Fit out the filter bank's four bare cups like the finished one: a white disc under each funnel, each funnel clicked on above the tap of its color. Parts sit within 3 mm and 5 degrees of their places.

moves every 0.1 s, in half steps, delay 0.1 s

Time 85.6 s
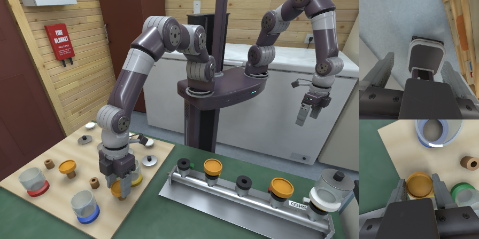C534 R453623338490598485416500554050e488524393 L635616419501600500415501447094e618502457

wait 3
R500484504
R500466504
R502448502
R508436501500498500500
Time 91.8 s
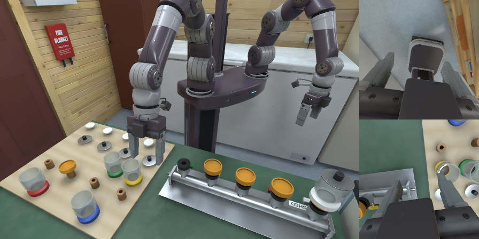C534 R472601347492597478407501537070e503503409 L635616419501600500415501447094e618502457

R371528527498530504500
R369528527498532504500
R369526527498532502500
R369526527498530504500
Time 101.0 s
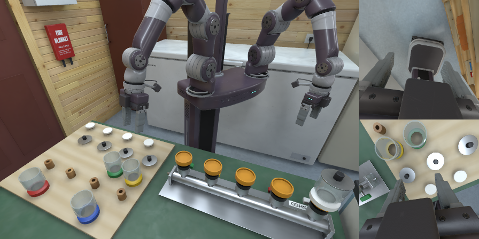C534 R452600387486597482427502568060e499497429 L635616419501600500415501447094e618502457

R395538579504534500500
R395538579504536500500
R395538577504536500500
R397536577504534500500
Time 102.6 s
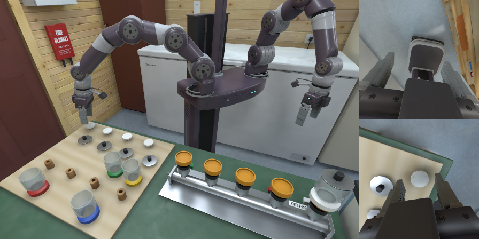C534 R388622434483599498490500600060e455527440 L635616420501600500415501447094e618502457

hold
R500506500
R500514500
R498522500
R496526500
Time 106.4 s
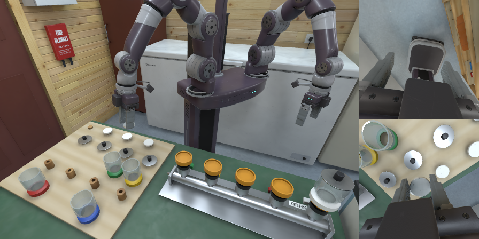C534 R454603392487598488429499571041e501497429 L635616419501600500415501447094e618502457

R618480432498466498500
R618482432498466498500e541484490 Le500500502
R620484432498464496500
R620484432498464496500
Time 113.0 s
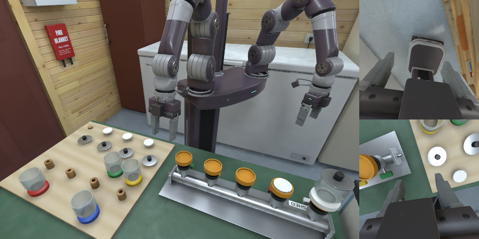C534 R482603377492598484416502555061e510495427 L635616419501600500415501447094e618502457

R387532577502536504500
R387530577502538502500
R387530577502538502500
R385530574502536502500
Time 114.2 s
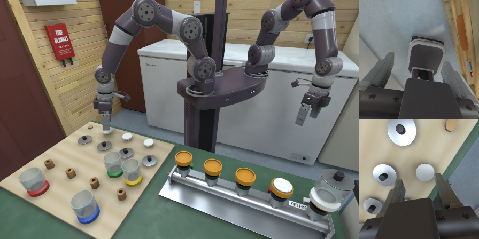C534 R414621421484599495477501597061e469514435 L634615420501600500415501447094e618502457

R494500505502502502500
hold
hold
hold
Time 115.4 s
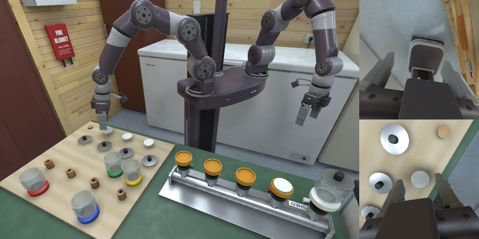C534 R412623422483598496479500598061e467515435 L635616419501600500415501447094e618502457

R496524500
R498524500
R498520502
R500512502
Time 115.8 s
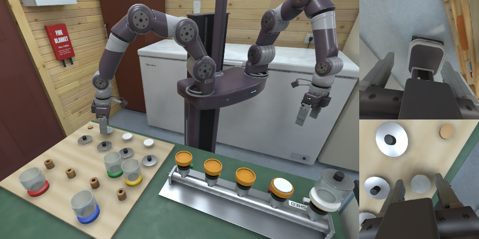C534 R411628422483598496478500598061e465519434 L634616419501600500415501447094e618502457

hold
hold
R500498500500500500460
R500498500500500500460
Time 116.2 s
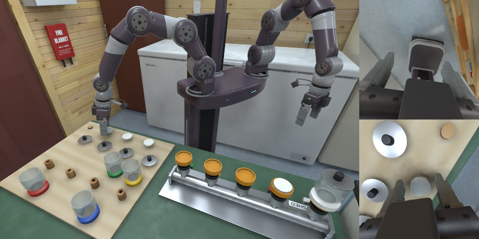C534 R411630422483598496478500598061e464519434 L635616419501600500415501447094e618502457

R502498500500500500460
R502498500500500500490
R502498502500500502490
R502498502500500502490
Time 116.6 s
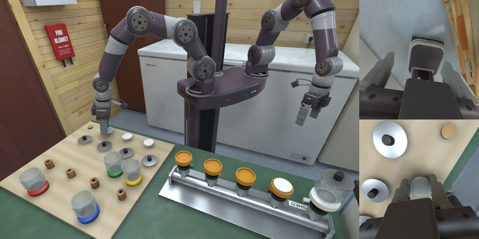C534 R411630422483598496479500598041e464519434 L634616419501600500415501447094e618502457

hold
hold
hold
R500498500
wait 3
R502484500
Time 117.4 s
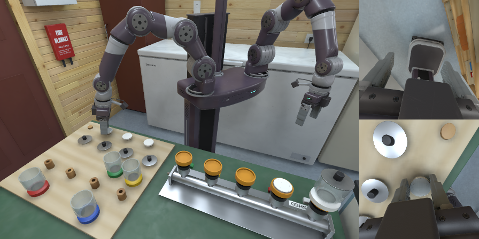C534 R411630422483598496479500598041e464519434 L634616419501600500415501447094e618502457

R506468497
R527450484498492500500
R551440468500482498500
R577438450500474498500
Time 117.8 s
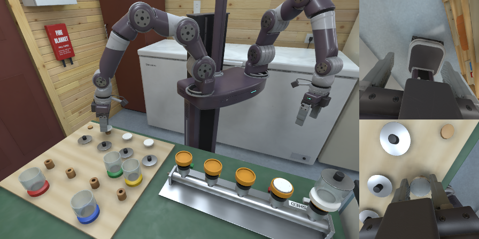C534 R415622420482598495475500597041e471512433 L634615420501600500415501447094e618502457

R596446438500468498500
R604454433500464498500
R608460431500464498500
R611466429498464498500
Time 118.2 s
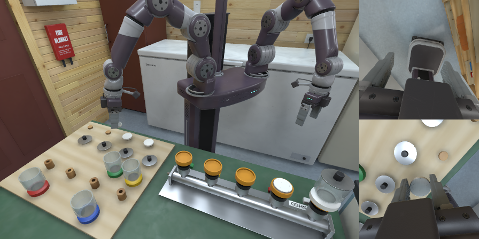C534 R434611406483598492453499588041e487502430 L635616419501600500415501447094e618502457

R611468429498464498500
R611468429498462498500
R613470429498462496500
R612472431498462496500
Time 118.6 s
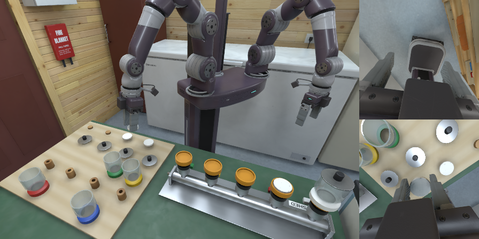C534 R454605393485598489434499575041e498497429 L635616419501600500415501447094e618502457

R612472431500464498500
R613472429500464498500
R613474429498462498500
R613480429498462496500
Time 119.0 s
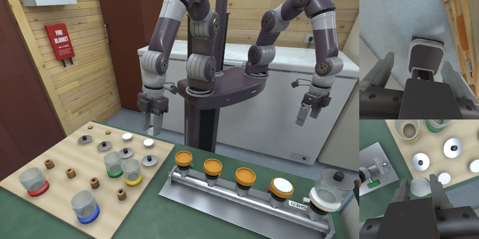C534 R477600378488598486417498556041e509494428 L635616419501600500415501447094e618502457

R613484429498462496500
R613490427498462496500
R613494427498462498500
R613496427498462498500
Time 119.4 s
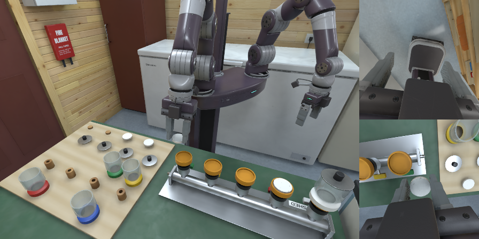C534 R503596360493598483404498528041e517495420 L635616419501600500415501447094e618502457

R615498428500462498500
R615500428500462498500
R613500427498464498500
R604500435498466496500
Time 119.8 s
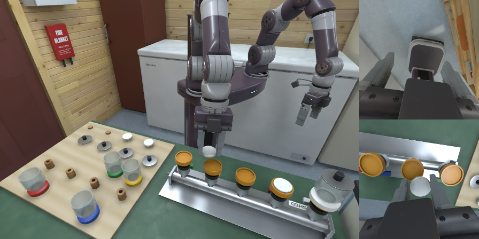C534 R526596344498598483400498501041e525499409 L635616419501600500415501447094e618502457

R591500442498470496500
R568502458498476498500
R544500474498484500500
R521500490
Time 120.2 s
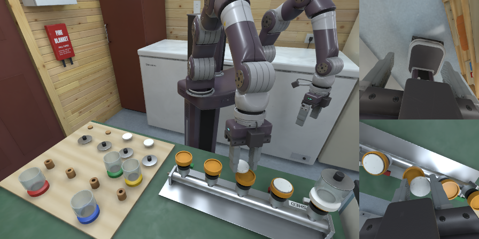C534 R543597333502598483402499482041e531504401 L635616419501600500415501447094e618502457

R506498499
hold
hold
hold
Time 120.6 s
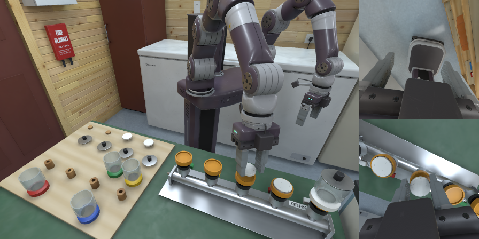C534 R545597332502598482402499480041e531505401 L635616419501600500415501447094e618502457

hold
R500508502
R500516502
R498520502
R498516504
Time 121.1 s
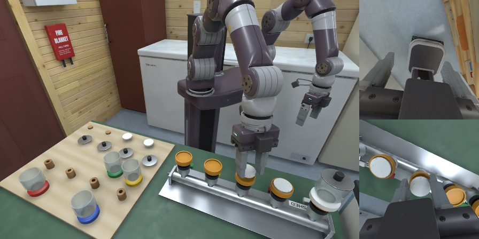C534 R545599332502598482402499480041e531506400 L635616419501600500415501447094e618502457

R500512504
R502508502
R500504502
R500500502
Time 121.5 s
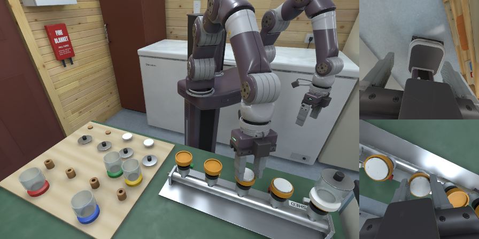C534 R545602332502598482402499480041e531507399 L635616419501600500415501447094e618502457

hold
hold
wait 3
R498498504
hold
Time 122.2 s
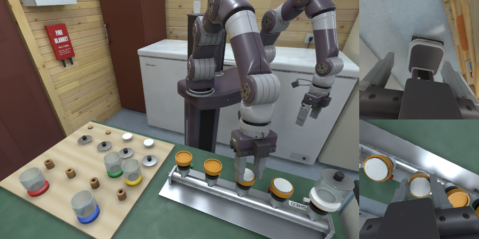C534 R545602332502598482402499480041e531507399 L635616419501600500415501447094e618502457

hold
hold
R500498502500500500520
hold
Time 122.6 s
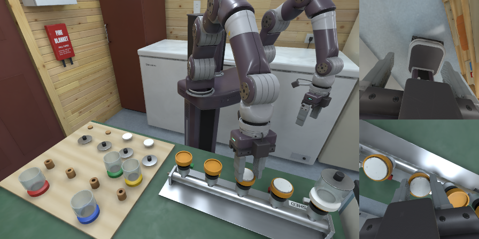C534 R544602332502598482402499480041e531507399 L635616419501600500415501447094e618502457

hold
hold
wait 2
R500484504
R493468507500502500500
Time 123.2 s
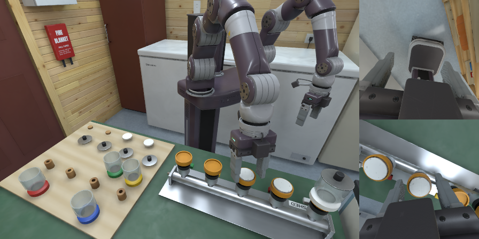C534 R544602332502598482402499480061e531507399 L635616419501600500415501447094e618502457

R472460526502510500500
R448462548504520500500
R422474568506530501500
R404490584506538501500
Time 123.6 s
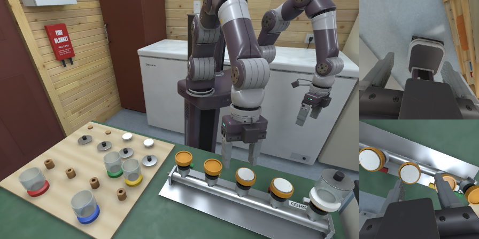C534 R534594341500599484400499493061e526500408 L635616419501600500415501447094e618502457

R396506589508540501500
R396516591508540499500
R398528592508540499500
R400536590508540501500
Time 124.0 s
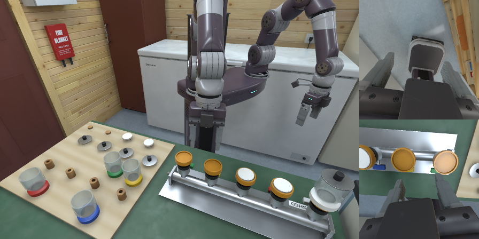C534 R513597360498599489402501522061e519495419 L635616419501600500415501447094e618502457

R402542588508540501500
R404546586506540499500
R404550586506540499500
R404552586508538499500
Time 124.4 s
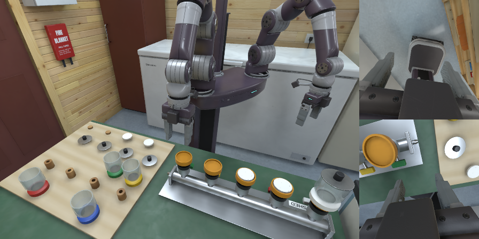C534 R493607377498600493413501549061e511496422 L635616419501600500415501447094e618502457

R404554586508538499500
R404552584506538499500
R413546577506536499500
R424538568504530500500
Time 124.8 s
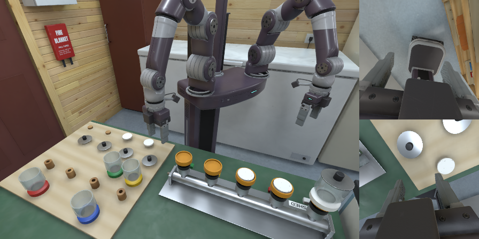C534 R473618394500600498429502570061e497501422 L635616419501600500415501447094e618502457

R446526549504522502500
R467514531504514502500
R487506515
hold
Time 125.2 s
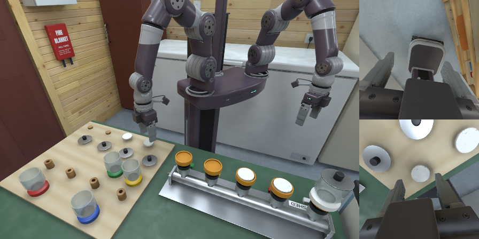C534 R465622401500600500437501578061e491504422 L635616419501600500415501447094e618502457

hold
R500498502500500500500
hold
hold
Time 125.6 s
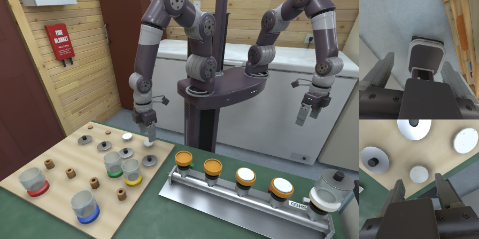C534 R465622401500600500437500578061e491504422 L635616419501600500415501447094e618502457

R502512502
R502528502
R502534502
R500530502
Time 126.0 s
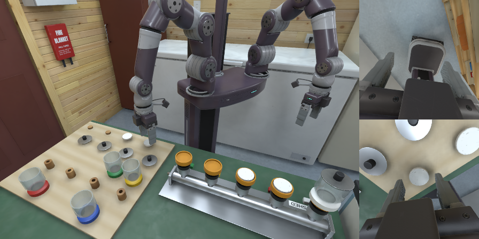C534 R465626401500600500437500578061e489506421 L635616419501600500415501447094e618502457

R500520502
R502508502
hold
hold
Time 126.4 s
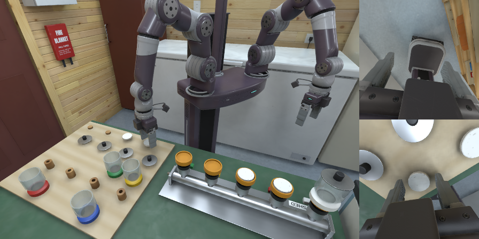C534 R465630401500600500437500578061e487509419 L635616419501600500415501447094e618502457

hold
R500498502500500500460
R500498502500500500460
R502500500500500500460
R502498500500500500490
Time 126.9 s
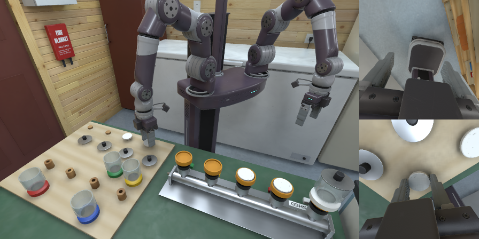C534 R465630401500600500437500578041e487509419 L635616419501600500415501447094e618502457

R502498502500500500490
R500498502498500500490
hold
hold
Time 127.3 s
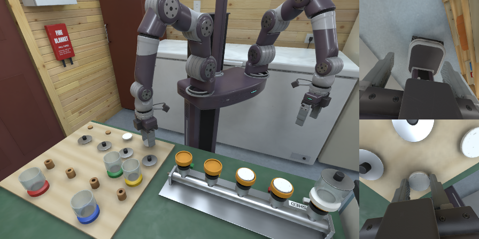C534 R465630401500600500437500578041e487509419 L635616419501600500415501447094e618502457

hold
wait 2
R502484500
R506464497500498500500
R520438478500490500500
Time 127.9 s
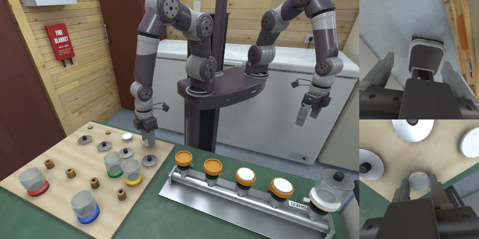C534 R465628401500600499437501578041e489507420 L634616419501600500415501447094e618502457

R536422455500480500500
R554416432500470500500
R565420417500464498500
R572426408500460496500
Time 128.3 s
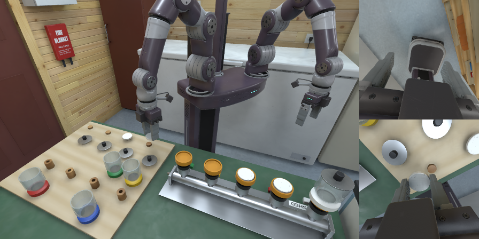C534 R472614392499600500428499569041e499500422 L635616419501600500415501447094e618502457

R577432404500460496500
R581444403500460496500
R583456401498460496500
R577474404498460496500
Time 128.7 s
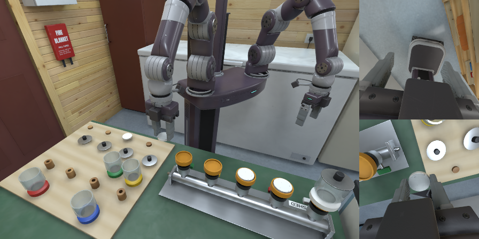C534 R488600372499600501411499545041e509496419 L635616419501600500415501447094e618502457

R568490414498464498500
R548498438498476498500
R527500464498486498500
R511500487
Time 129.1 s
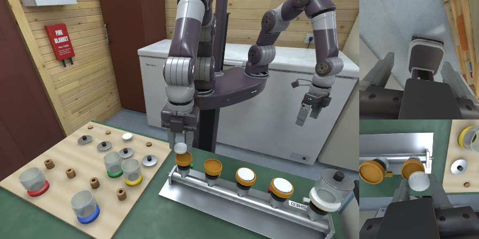C534 R501597354500600501403500523041e513499409 L635616419501600500415501447094e618502457

hold
R502498502498500500500
hold
hold
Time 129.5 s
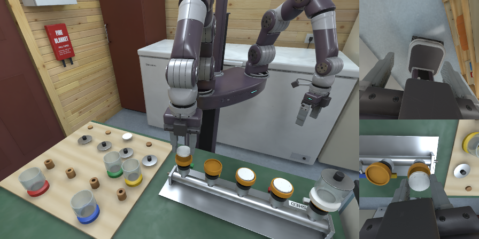C534 R502597352501600500402501520041e513500408 L635616419501600500415501447094e618502457

R500508502
R500516502
R500518502
R500516502
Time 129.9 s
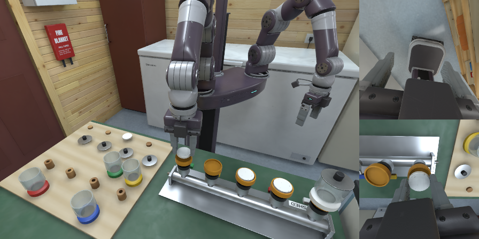C534 R503599352501600500402501520041e513501407 L635616419501600500415501447094e618502457

R500512504
R500508504
R500504502
hold
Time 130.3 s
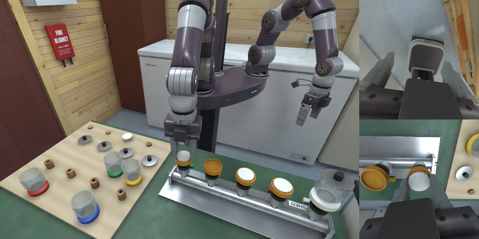C534 R502602352501600500402501520041e513502406 L635616419501600500415501447094e618502457

hold
hold
R500498504500500500520
hold
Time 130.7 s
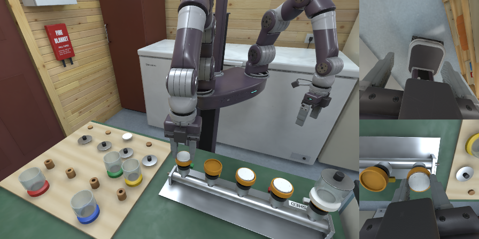C534 R502603352501600500402501520041e513502405 L635616419501600500415501447094e618502457

hold
R502498502
hold
hold
hold
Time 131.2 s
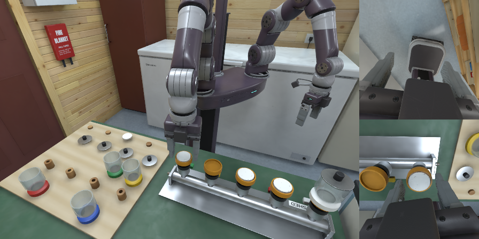C534 R502603352501600500402501520061e513502405 L635616419501600500415501447094e618502457

R498484504
R493470507498502500500
R474458526498510500500
R452458548498522500500
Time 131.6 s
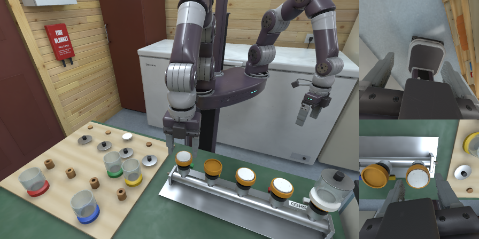C534 R500598354501600499403501523061e512499409 L635616419501600500415501447094e618502457

R428472568498532502500
R413492583498538502500
R408514588500540502500
R408532588500540504500
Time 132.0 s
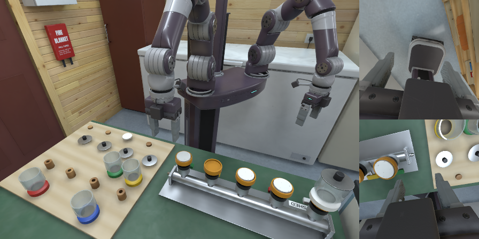C534 R485595368500600497410502543061e509496418 L635616419501600500415501447094e618502457

R410546587500540504500
R412554585498540504500
R413556583498540504500
R414556585499540506500
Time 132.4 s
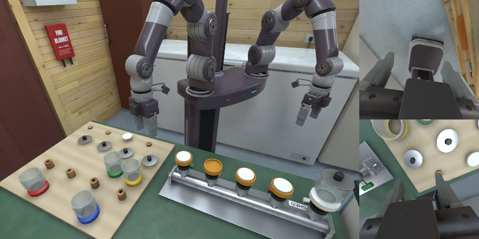C534 R464607388498600495429502570061e498498424 L635616419501600500415501447094e618502457

R412556585499540506500
R413554583499538506500
R419546577499536506500
R430538568501532506500
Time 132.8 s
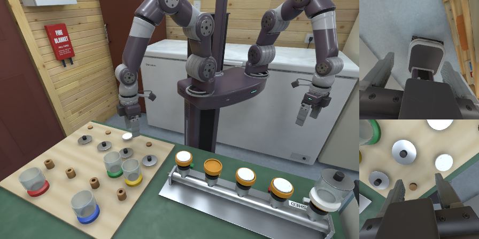C534 R446618404494600495450502587061e485504427 L634616419501600500415501447094e618502457

R452526550502522504500
R471516530500514504500
R487506515
hold
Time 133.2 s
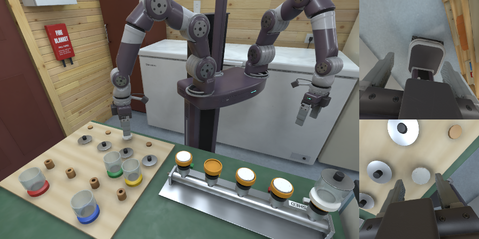C534 R439622411492600495461501592061e480507429 L634616419501600500415501447094e618502457

R500498502502500500500
hold
hold
hold
